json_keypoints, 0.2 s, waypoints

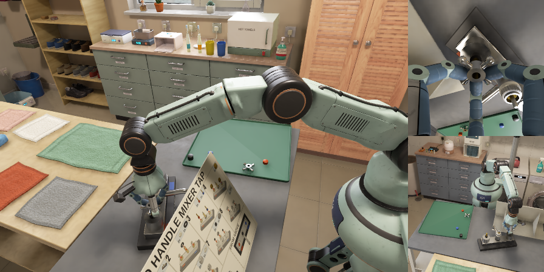R 609 269 121, -1 0 -100, 63 -78 -1, 14, tips 0 -20 132, 17 10 132, -4 2 131. Base. Camera 262 685 738, 32 -75 -59, -93 -36 -5
{"arm": {"points": [609.9, 268.8, 240.7, 598.3, 282.4, 120.9, 619.4, 255.9, 120.6], "thumb": [0.0, -19.9, 131.6], "index": [17.4, 10.4, 131.8], "middle": [-4.0, 2.4, 131.3]}, "base": [0.0, 0.0, 0.000]}

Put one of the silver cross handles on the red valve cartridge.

{"arm": {"points": [610.3, 268.6, 239.4, 596.0, 285.2, 119.6, 622.1, 252.5, 119.2], "thumb": [0.0, -24.8, 131.6], "index": [21.4, 13.4, 131.8], "middle": [-8.0, 4.4, 131.3]}}
